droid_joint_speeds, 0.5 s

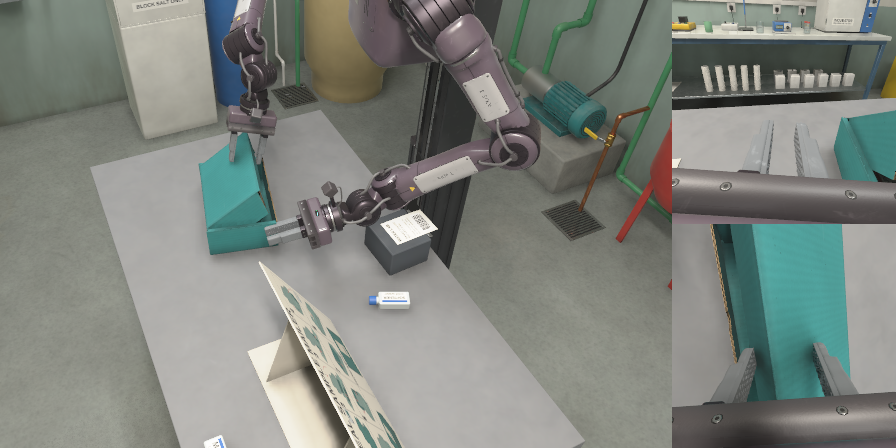R joints 52 39 -90 108 -52 -42 54, 389 -53 152, 25 19 -95, 97 -9 24, 55. L joints -37 21 -23 97 31 19 15, 380 216 145, 98 -1 -18, -2 -100 -5, 20. Torso joints 933. Base. Camera 537 1154 1118, -22 -68 -70, -96 27 3

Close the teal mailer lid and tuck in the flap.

[-0.07, 0.02, -0.48, 0.02, 1.09, -0.38, -0.62, 0.37, -0.33, 0.20, -0.29, 0.48, 0.57, -0.69, -1.65, 0.75, 0.001, 0.000, 0.000, 0.000]
